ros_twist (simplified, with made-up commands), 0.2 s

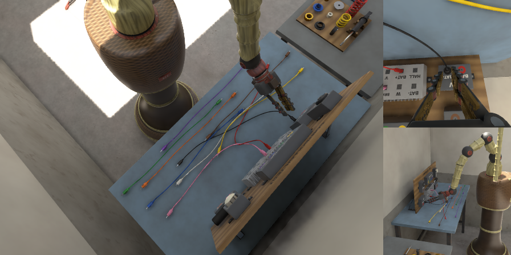R 601 372 98, 86 18 -48, -20 98 1, 24. Base. Camera 679 -135 1046, -25 12 -96, 55 83 -4

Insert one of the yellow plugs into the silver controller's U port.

twist: {linear: {x: -0.183, y: -0.094, z: 0.100}, angular: {x: 0.12, y: 0.01, z: -0.34}}
gripper: {position: 0.024}
cmd_vel: {linear: {x: 0.000, y: 0.000}, angular: {z: 0.00}}
